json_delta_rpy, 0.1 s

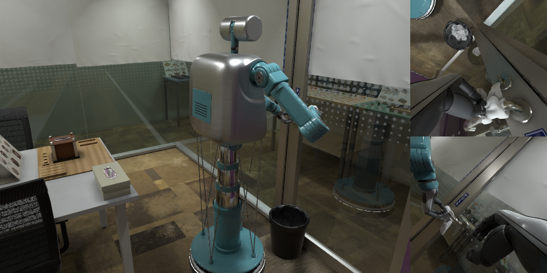R 456 -162 1042, 54 35 -77, 64 42 64, 30, tips 15 24 124, 24 69 126, 7 70 125. L 572 83 991, 99 -11 3, 0 26 97, 0, tips 13 -43 124, 21 -51 126, 4 -52 126. Base. Camera -866 -1213 1517, 48 81 -34, 86 -52 -2

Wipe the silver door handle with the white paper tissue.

{"right": {"grip": 0.32}, "left": {"position": {"x": -0.2, "y": -13.1, "z": -0.1}, "rotation": {"roll": 0.2, "pitch": 0.0, "yaw": -0.1}}}
